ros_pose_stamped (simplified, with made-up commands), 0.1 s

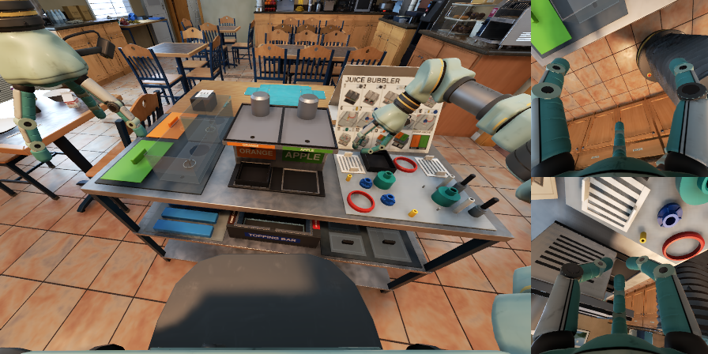R 603 -325 140, 6 40 -91, -99 17 1, 23, tips 0 -20 146, 17 10 147, -17 9 147. L 403 320 320, 0 0 -100, 0 -100 0, 142, tips 0 82 147, 71 -41 147, -71 -41 147. Base. Camera 106 0 501, 69 0 -72, 0 -100 0
right_pose: {position: {x: 0.6032, y: -0.3249, z: 0.1397}, orientation: {x: -0.629, y: 0.749, z: 0.137, w: 0.157}}
right_gripper: {position: 0.0234}
right_thumb: {thumb_x: 0.0000, thumb_y: -0.0198, thumb_z: 0.1464}
right_index: {index_x: 0.0173, index_y: 0.0098, index_z: 0.1469}
right_middle: {middle_x: -0.0170, middle_y: 0.0095, middle_z: 0.1467}
left_pose: {position: {x: 0.4034, y: 0.3204, z: 0.3204}, orientation: {x: -1.000, y: 0.000, z: 0.001, w: 0.001}}
left_gripper: {position: 0.1421}
left_thumb: {thumb_x: 0.0000, thumb_y: 0.0820, thumb_z: 0.1466}
left_index: {index_x: 0.0711, index_y: -0.0410, index_z: 0.1465}
left_middle: {middle_x: -0.0711, middle_y: -0.0410, middle_z: 0.1465}
base: {forward: 0.0000, left: 0.0000, turn_left: 0.000}

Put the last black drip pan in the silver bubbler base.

right_pose: {position: {x: 0.6147, y: -0.3342, z: 0.1403}, orientation: {x: -0.642, y: 0.738, z: 0.138, w: 0.155}}
right_gripper: {position: 0.0239}
right_thumb: {thumb_x: 0.0000, thumb_y: -0.0204, thumb_z: 0.1472}
right_index: {index_x: 0.0174, index_y: 0.0098, index_z: 0.1469}
right_middle: {middle_x: -0.0171, middle_y: 0.0095, middle_z: 0.1467}
left_pose: {position: {x: 0.4033, y: 0.3205, z: 0.3204}, orientation: {x: -1.000, y: 0.000, z: 0.001, w: 0.000}}
base: {forward: 0.0001, left: 0.0002, turn_left: 0.000}
